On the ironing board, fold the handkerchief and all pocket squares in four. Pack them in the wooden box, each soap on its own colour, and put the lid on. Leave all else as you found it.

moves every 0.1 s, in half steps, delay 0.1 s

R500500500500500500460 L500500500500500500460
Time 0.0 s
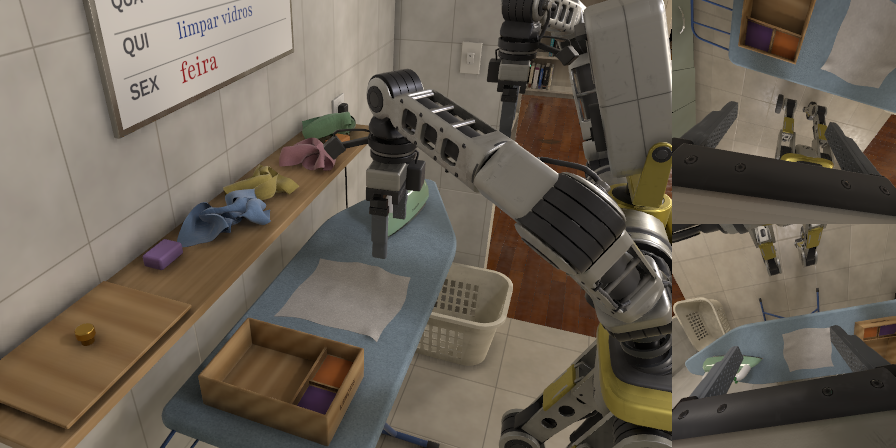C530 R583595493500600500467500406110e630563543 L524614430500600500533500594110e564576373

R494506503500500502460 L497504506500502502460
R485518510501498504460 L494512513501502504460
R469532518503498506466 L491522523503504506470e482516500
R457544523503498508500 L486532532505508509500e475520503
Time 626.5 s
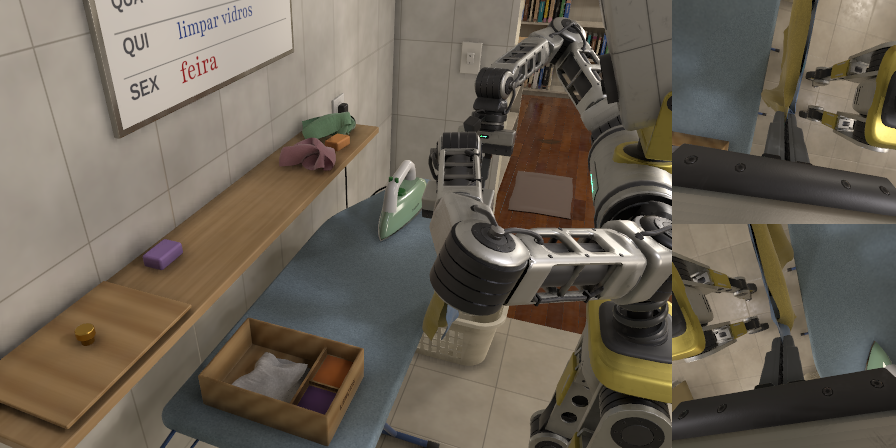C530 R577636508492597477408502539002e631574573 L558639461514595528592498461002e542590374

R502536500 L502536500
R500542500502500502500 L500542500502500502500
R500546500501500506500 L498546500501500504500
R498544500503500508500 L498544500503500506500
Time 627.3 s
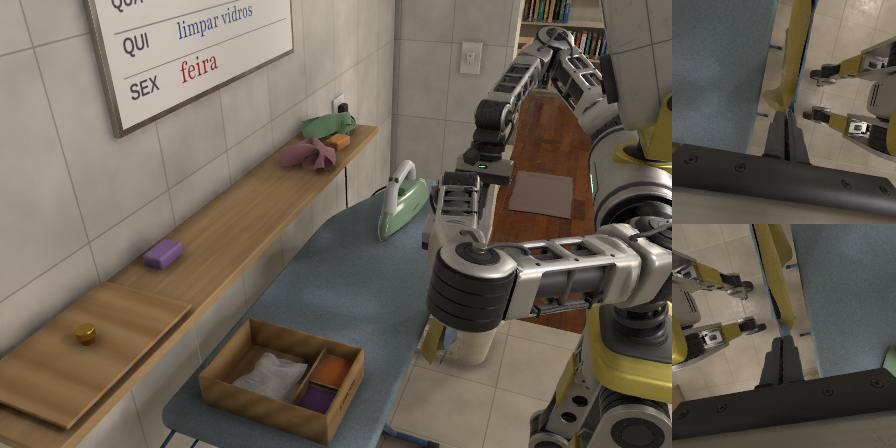C530 R577652509488597479408497539002e627579574 L558656462509595530592503461002e541597374

R477534509506500517500 L474532511506500517500
R474532513508500517500e489518505 L474530511506500515500
R472530512508500517500e487532506 L472528510508500515500
R472528510506500515500 L472526510506500515500
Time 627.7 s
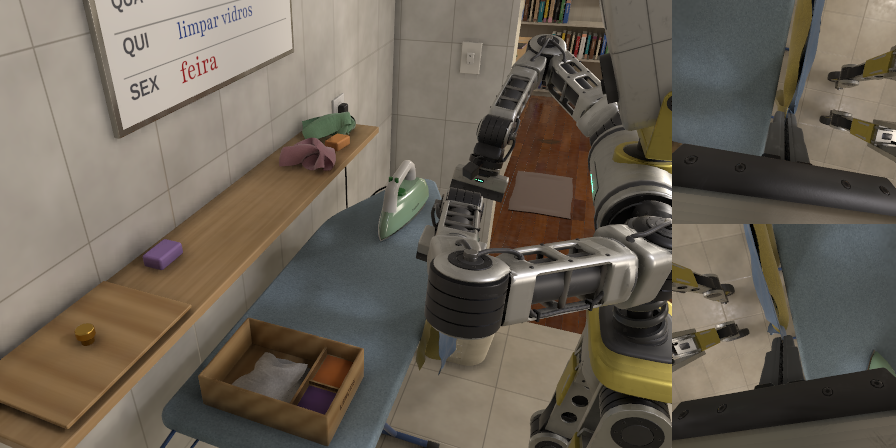C530 R573659510478596483409486538002e624583575 L553662463499594534591515461002e540600375

R472526512504500513500 L472524512506500515500
R470526512504500513500e490524503 L470522512504500513500
R468524512504500513500e491532505 L468520512504500513500
R468522514504500513500e492528503 L468518512504500513500
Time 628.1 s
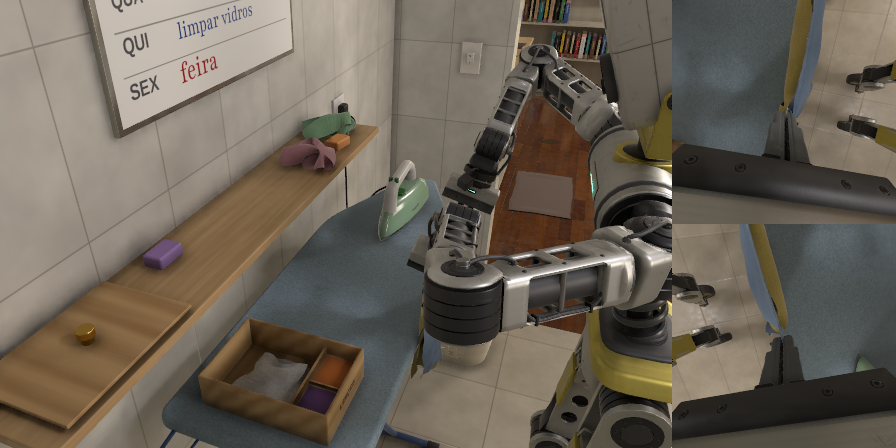C530 R566666513467593488411473537002e622589576 L546668466489591539589527462002e539603376

R468518514504500513500 L468516512505498511500
R466516514505500511500 L466514514505498511500
R466516516505500509500 L466512514505500509500
R464514515503500508500 L466510514503500508500
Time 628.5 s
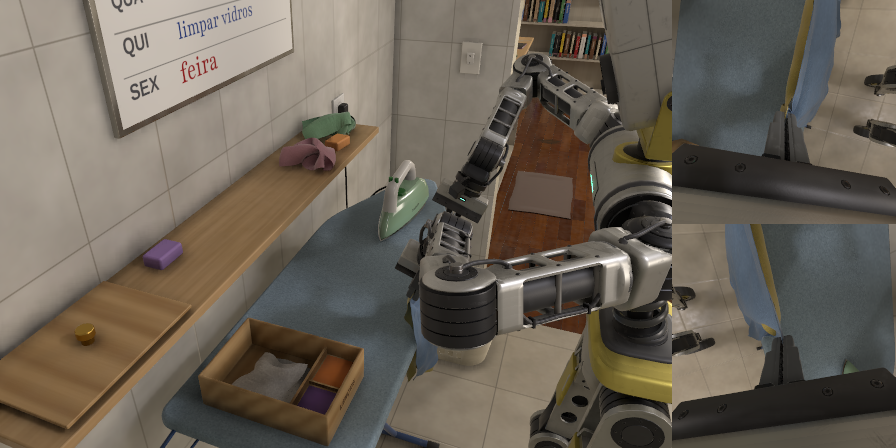C530 R559670516459591491414464536002e619594577 L539672469481589542586536464002e539606377

R464512513503500506500 L468508512503500508500
R464512513503502506500 L468508514503500506500
R464510515 L466508514501500504500
R466508516 L466506514
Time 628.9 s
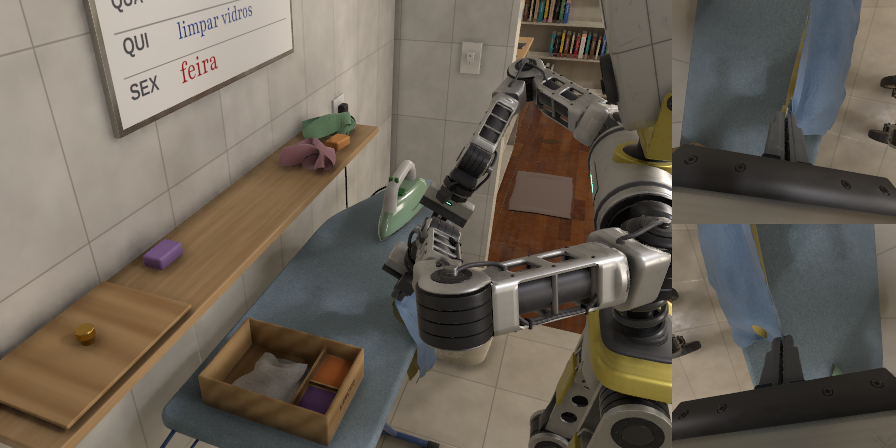C530 R552673519455589493415460535002e616596576 L533674472476587544584541465002e538608379

R466508516 L466506514e494494513
R464508513 L466506514
R464506513e481496489 L466506514
R464506513e481496489 L468506514
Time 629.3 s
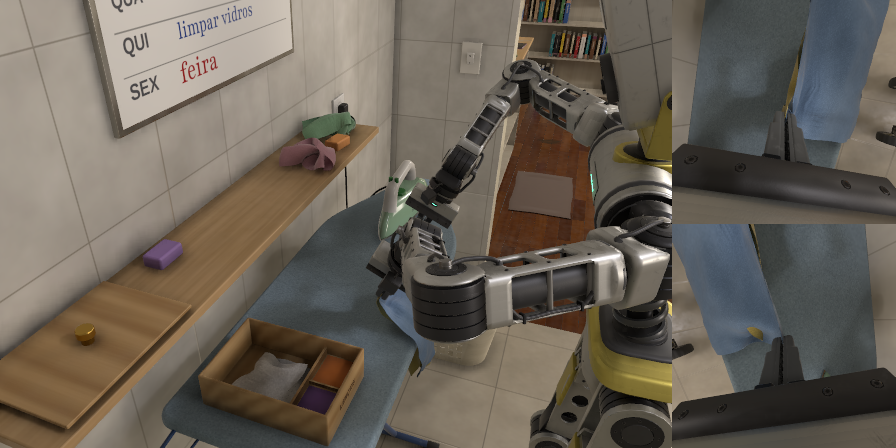C530 R543675523454588493416459536002e613597575 L524676475475586544584542465002e537608382

R466506516e485500492 L466504512
R468508514e485504492 L468504512
R470508512e489502494 L470504512
R477504509 L477502509
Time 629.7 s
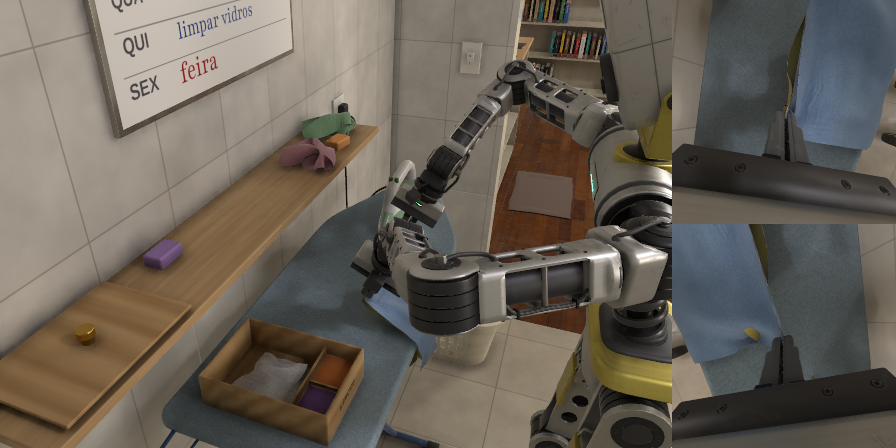C530 R537677526453588493416458535002e610597573 L518677478475586544584542465002e536608385

R485502506 L485502506
R492500503 L492500503
R498500502
L500500500
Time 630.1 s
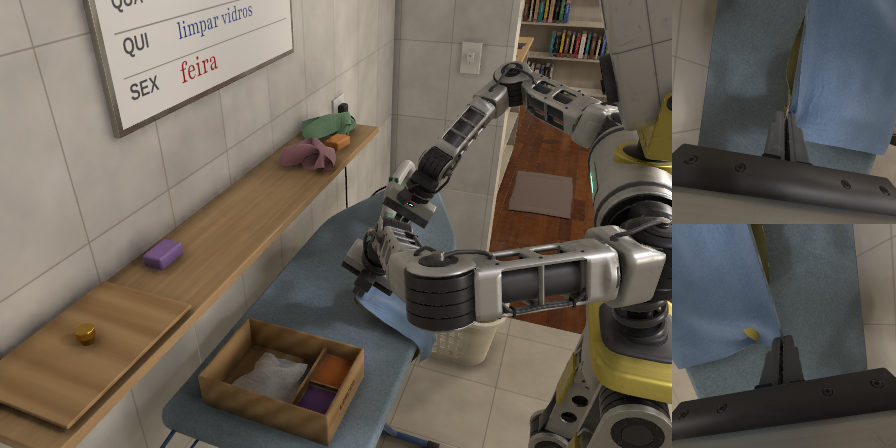C530 R532678527453588493416458535002e608597572 L514677480475586544584542465002e536609387

hold
hold
hold
hold
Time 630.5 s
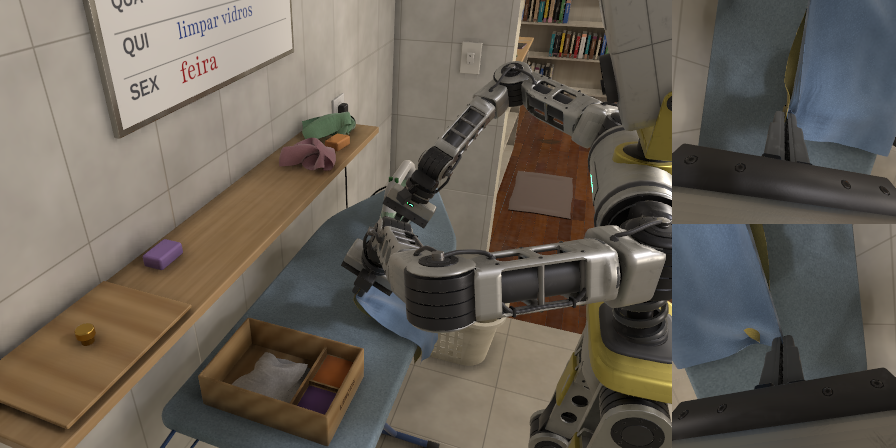C530 R532678527453588493416458535002e608597572 L514677480475586544584542465002e536609387

hold
hold
hold
hold
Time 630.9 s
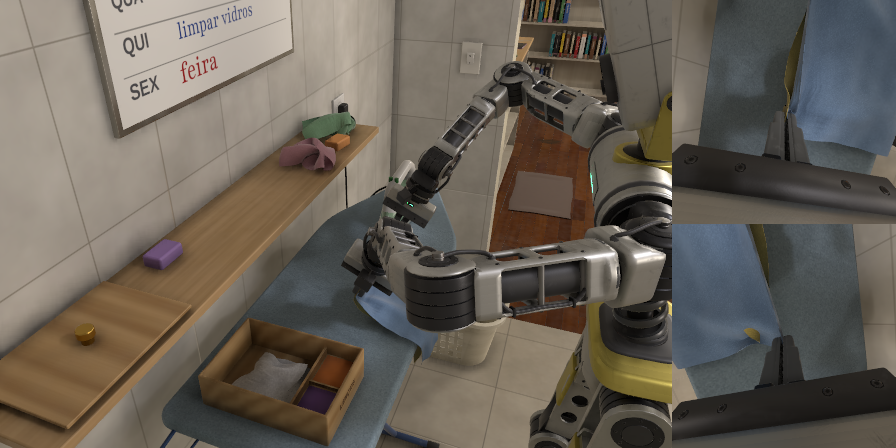C530 R532678527453588493416458535002e608597572 L514677480475586544584542465002e536609387

hold
hold
hold
hold
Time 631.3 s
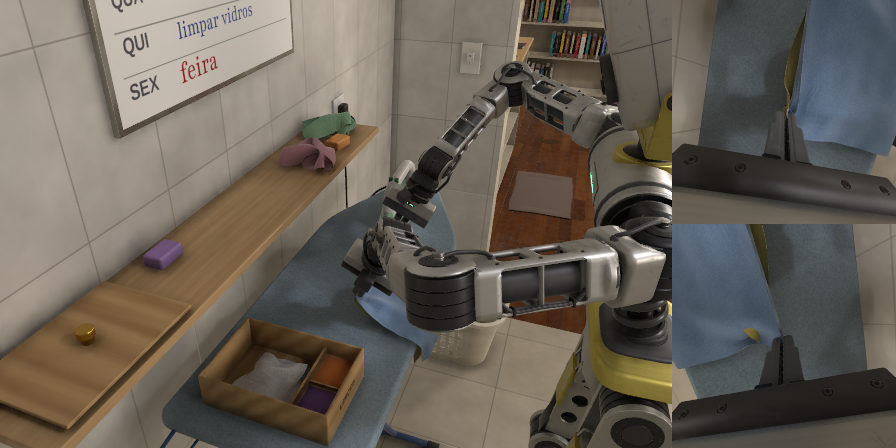C530 R532678528453588493416458535002e608597572 L514677480475586544584542465002e536609387

hold
hold
R496500501 L498500502
R494500503 L496500501
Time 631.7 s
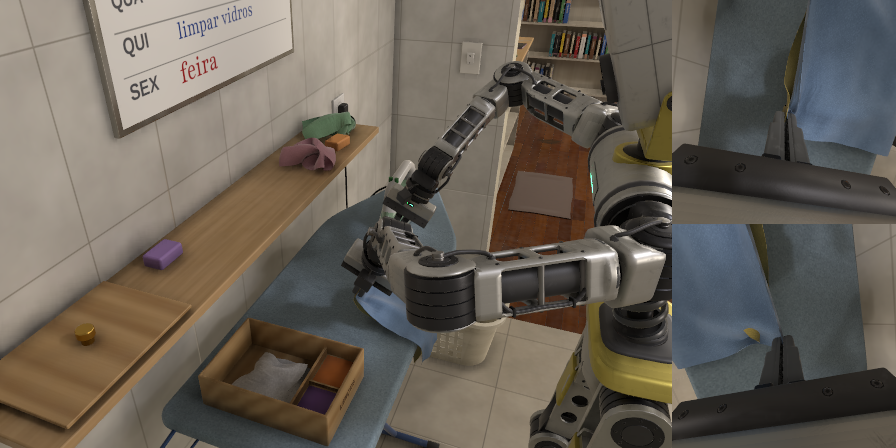C530 R532678528453588493416458535002e608597572 L514677480475586544584542465002e536609387

R492500503 L492500503
R487500504500498502500 L489500505
R485500506 L487500504
R483500506 L487502504
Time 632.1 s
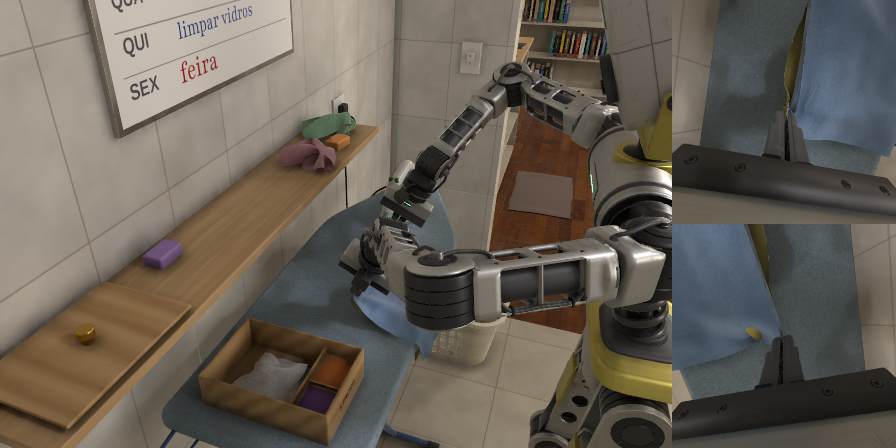C530 R530678528453588493416458535002e607597571 L512677481475586544584542465002e535609388

R485500506 L487502504
R487500506502500500500 L489500505
R489500505 L491498505
R492500503 L494500503
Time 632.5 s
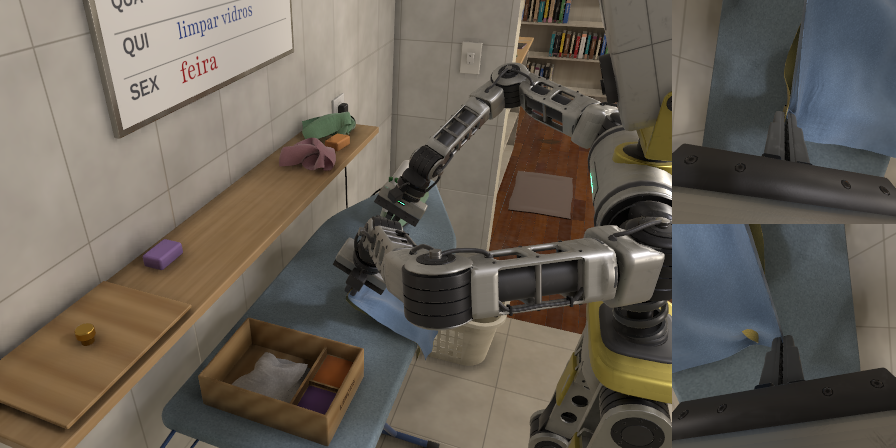C530 R527678530453588493416458535002e606597571 L510678482475586544584542465002e535609389

hold
L498500500
hold
hold
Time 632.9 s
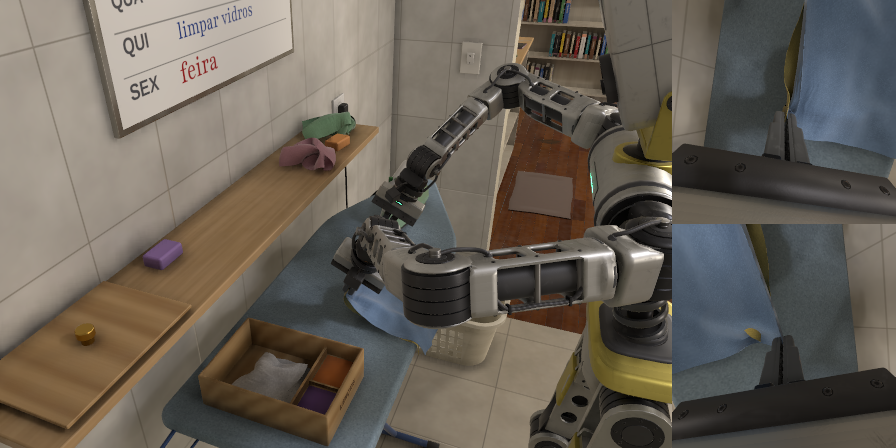C530 R526678530453588494416457534002e605598570 L509678482475586544584542465002e535609390

hold
hold
hold
hold
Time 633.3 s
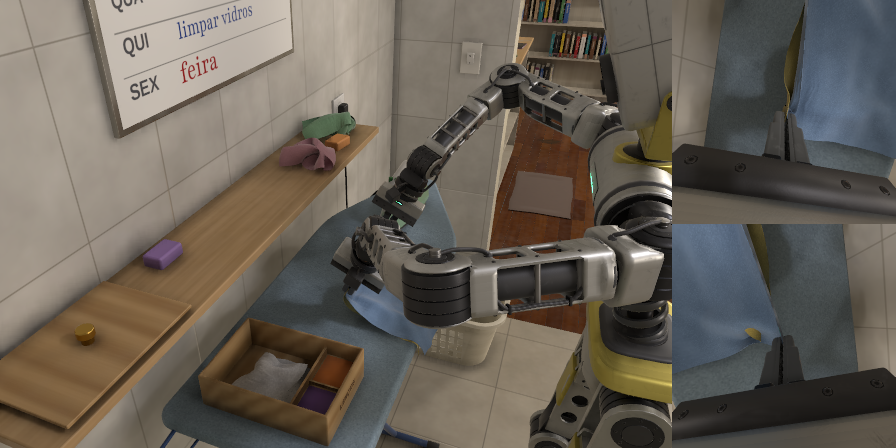C530 R526678530453588494416457534002e605598570 L509678482475586544584542465002e535609390

hold
hold
hold
hold
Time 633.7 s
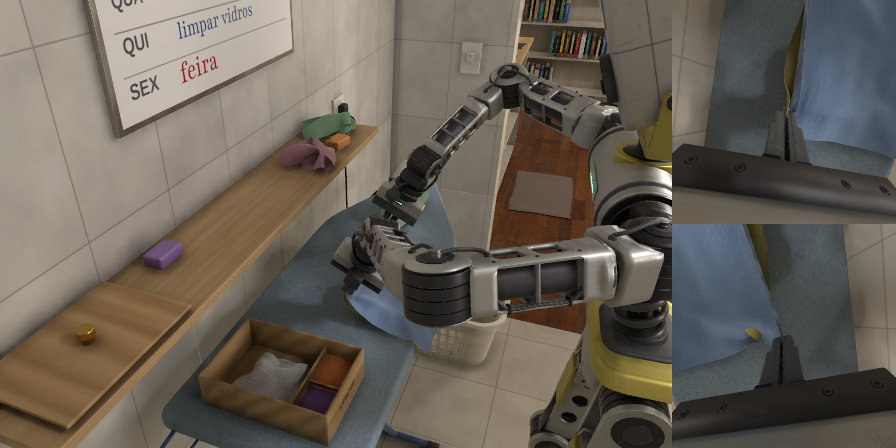C530 R526678530453588494416457534002e605598570 L509678482475586544584542465002e535609390

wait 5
R498500502 L496500501
R494500503 L490500503
R494502503 L487500504
R494500503498502500500 L489500505
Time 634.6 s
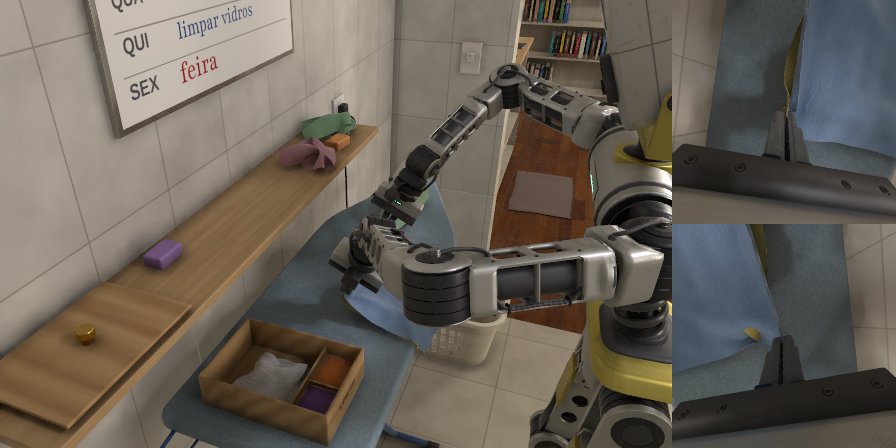C530 R525678530453588494416457534002e605598570 L507678482475586544584542465002e535609390

L494498503
hold
hold
hold
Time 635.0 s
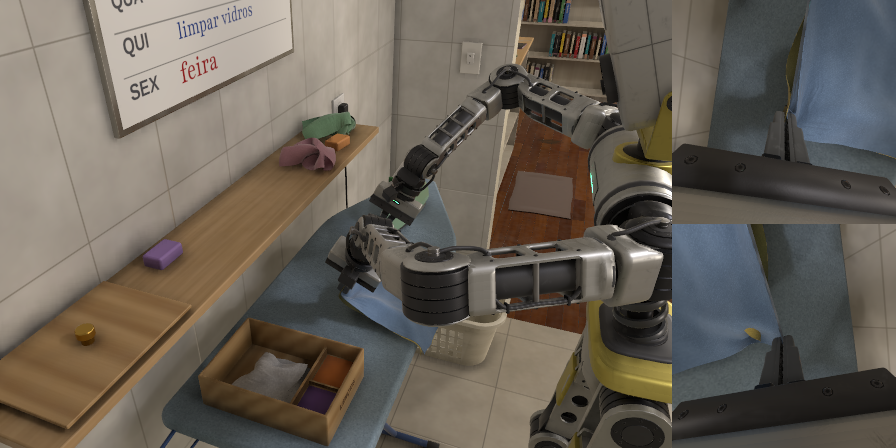C530 R524678531453588493417458536002e605598570 L506678483475586544584542465002e535610391

hold
hold
hold
R504500497502500502500 L503500496502500502500
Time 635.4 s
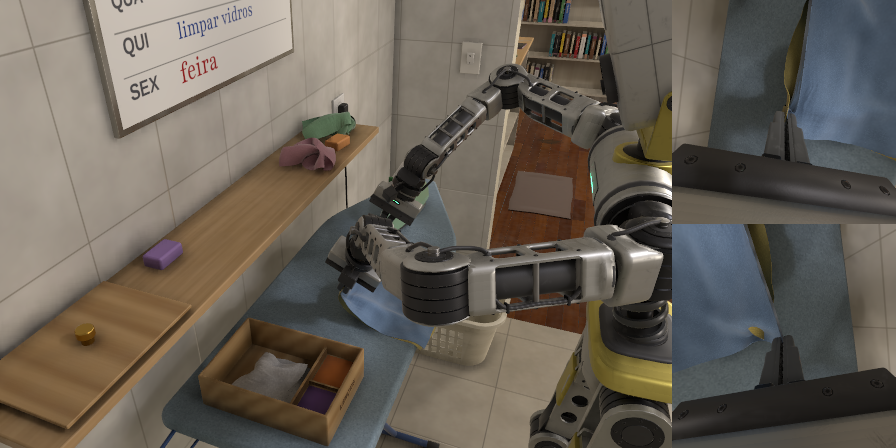C530 R524678531453588493417458535002e605598570 L506677483475586544584542465002e535609391

R511500493 L509500495
R518500488501500504500 L515502492501498504500
R522500485501500504500 L518502488501498504500
R526502483503500504500e507498505 L522500485501500504500
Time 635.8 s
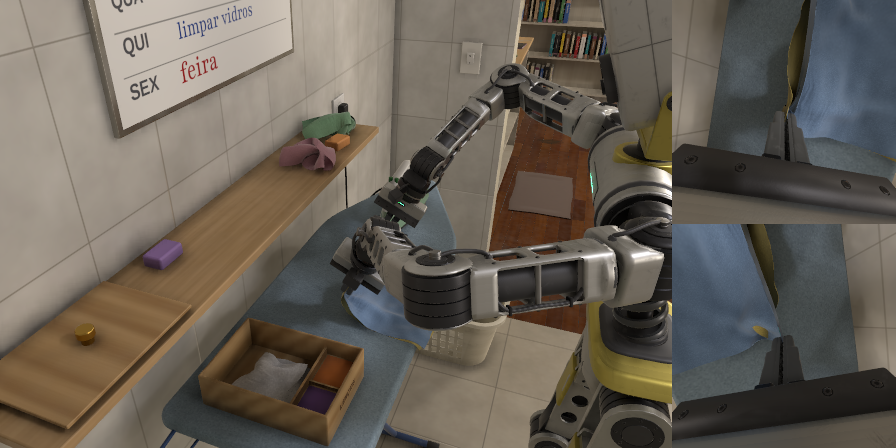C530 R527678529451587494418456535002e606598571 L508678482473585545583545466002e535610389

R528500484503500504500e506496503 L524500485503500504500
R531500482501500504500 L526502485501500504500
R531502482 L528502486501500504500
R530504484502500502500 L528502484
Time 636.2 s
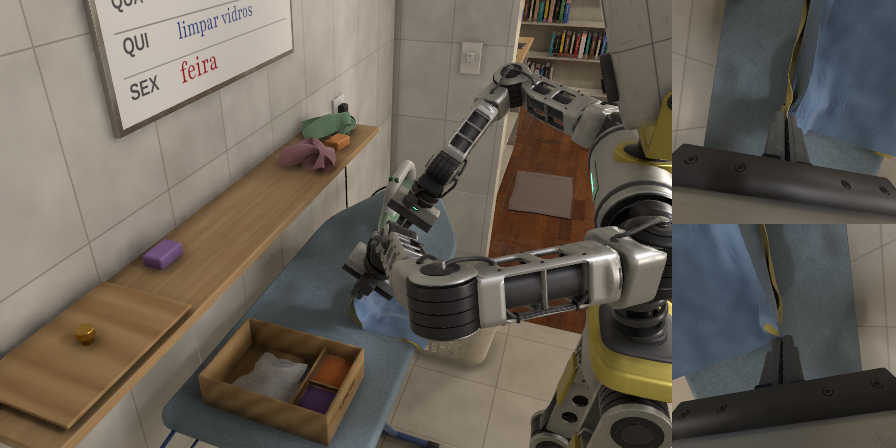C530 R534678525448585496419453534002e608598572 L514678478470583546581548467002e536610385

R531502482 L528502484502500502500
R533502482 L528504484e506498485
R532504484 L530504484500500502500
R532506484 L530504486500500502500
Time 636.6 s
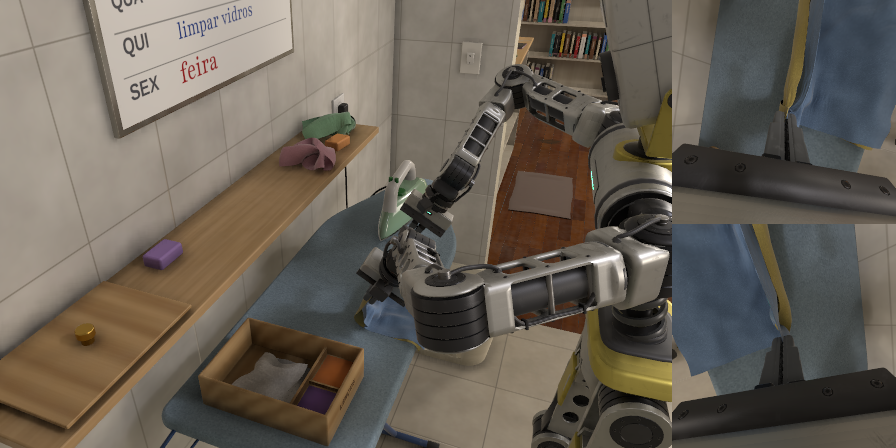C530 R539678522447585497419451534002e610599573 L519678475469582547581549467002e538611380

R532506484 L530506486500500502500
R530504484 L528506486
R532506484 L528508486502500502500
R532508484 L528508488
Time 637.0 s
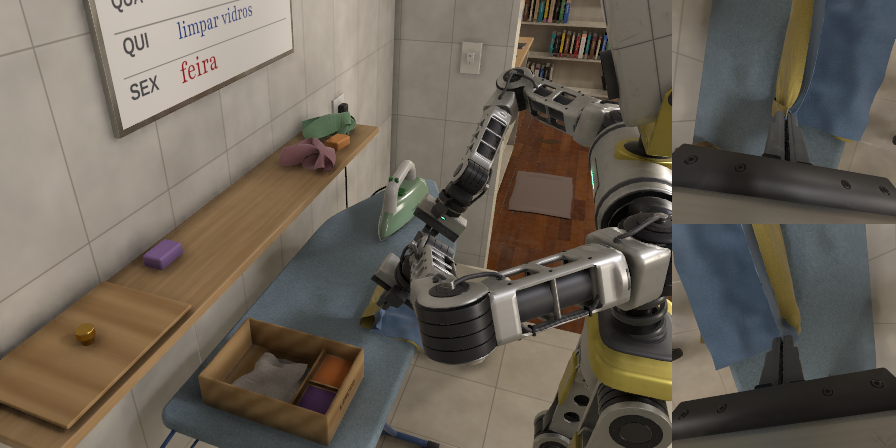C530 R547679518447585496419451534002e611601574 L526679471467582547580551467002e539612377

R530512486 L528510488
R530512486 L526512487
R532512486 L528514488500500502500
R530514488e498512498 L528514488
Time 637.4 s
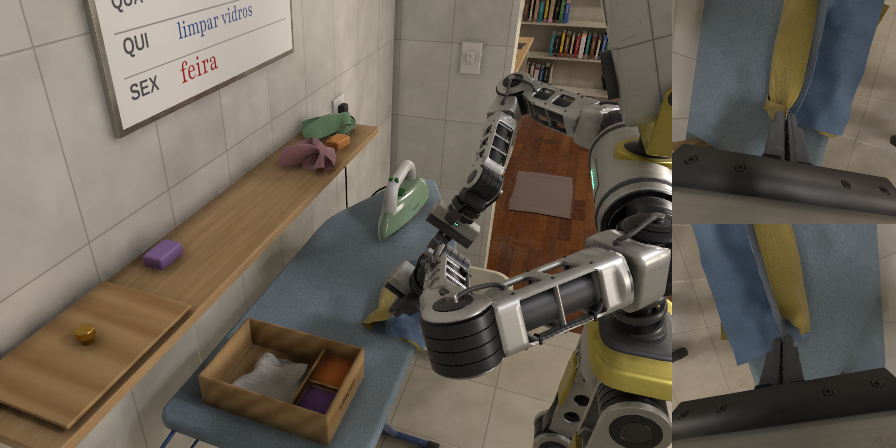C530 R554682514447585496419451534002e612604575 L532682468467581548579552468002e540615374

R528516488 L526516487e503512490
R526516487e504526503 L522518489e503510492
R524518489e509536505 L519516492e503510496
R519516492 L517514494
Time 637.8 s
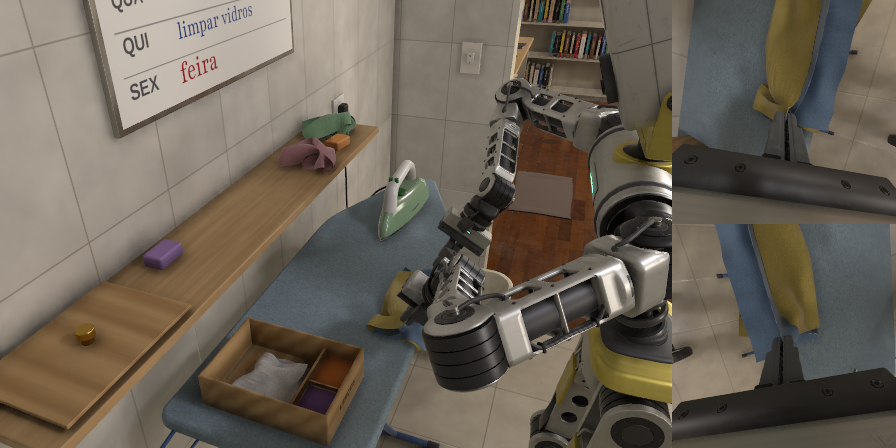C530 R560685511448585496419452534002e612608575 L538685466466581548579552468002e541618373

R513510496 L511510495
L506506497
R502502498
hold
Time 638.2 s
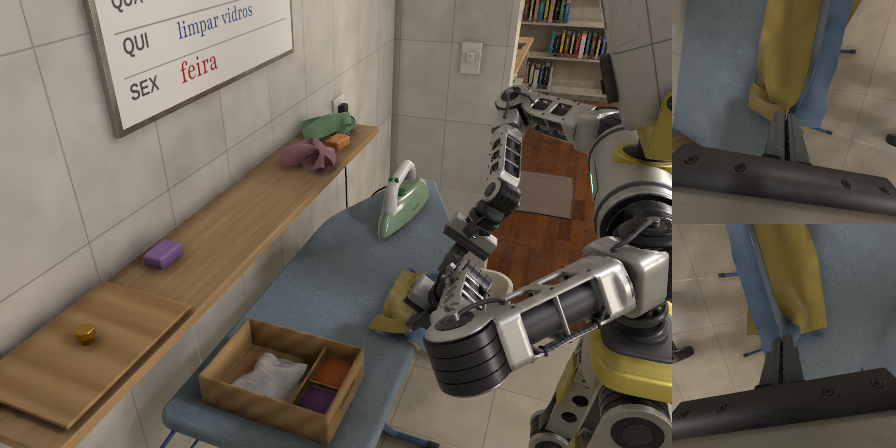C530 R562687510447585496419451534002e613612575 L540687465466581548579552468002e542620372

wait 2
R502502500 L502502498
R504506499 L504506497
R506510497498500500500 L507510495498502498500
R509512495498500498500 L509512493
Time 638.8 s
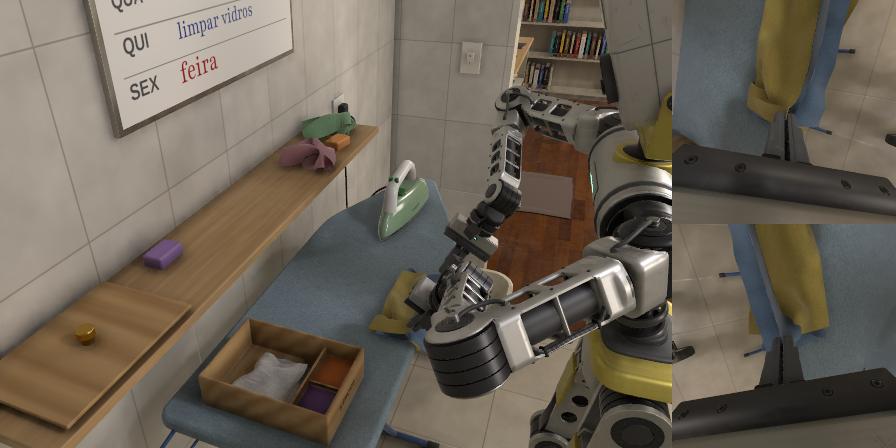C530 R563688510448585496419452534002e613613575 L541688465466581548579552467002e542620372

R510514497498500498500 L509512491498500498500
R511514495498500498500 L511514491
R506510497498500498500 L509510495
R504506499 L504506497
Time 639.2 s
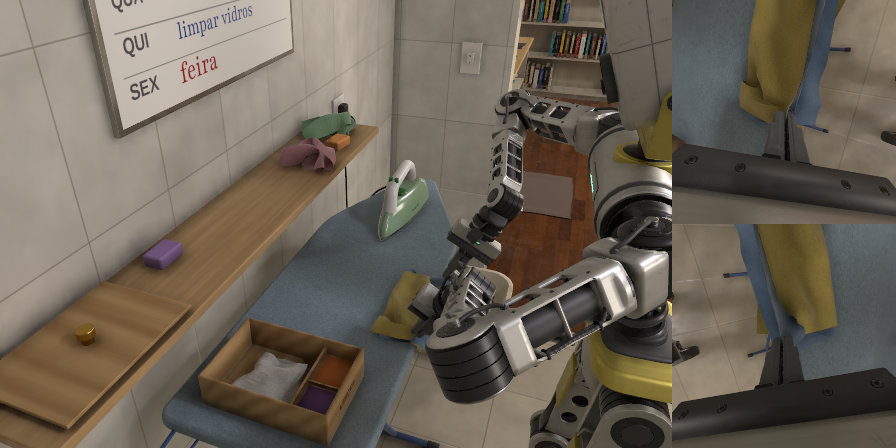C530 R565691509449586495418454535002e613615575 L543691463468582547580550466002e542621371

L502504498
hold
R500500500
hold
R500500500500500500522 L498500500500500498522
